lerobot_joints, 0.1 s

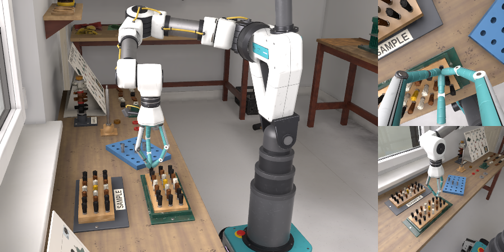R joints 106 24 -111 106 -87 71 51, 451 2 69, 0 0 -100, -87 -49 0, 1, tips 0 -6 199, 6 4 198, -5 4 198. Torso joints 245. Base. Camera 690 1234 700, -26 -89 -37, -96 27 2
{"j1.pos": 106.4, "j2.pos": 24.2, "j3.pos": -111.1, "j4.pos": 105.8, "j5.pos": -87.3, "j6.pos": 71.3, "j7.pos": 50.6, "grip.pos": 0, "thumb_x.pos": 0.0, "thumb_y.pos": -6.2, "thumb_z.pos": 199.2, "index_x.pos": 6.4, "index_y.pos": 3.8, "index_z.pos": 197.8, "middle_x.pos": -5.1, "middle_y.pos": 4.1, "middle_z.pos": 197.8, "t1.pos": 244.7, "forward.pos": 0.0, "left.pos": 0.0, "turn_left.pos": 0.0}

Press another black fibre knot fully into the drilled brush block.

{"j1.pos": 107.6, "j2.pos": 23.8, "j3.pos": -110.4, "j4.pos": 106.1, "j5.pos": -86.0, "j6.pos": 72.1, "j7.pos": 50.9, "grip.pos": 0, "thumb_x.pos": 0.0, "thumb_y.pos": -6.8, "thumb_z.pos": 199.4, "index_x.pos": 5.7, "index_y.pos": 3.2, "index_z.pos": 198.2, "middle_x.pos": -4.8, "middle_y.pos": 3.6, "middle_z.pos": 198.3, "t1.pos": 244.3, "forward.pos": 0.0, "left.pos": 0.0, "turn_left.pos": 0.0}
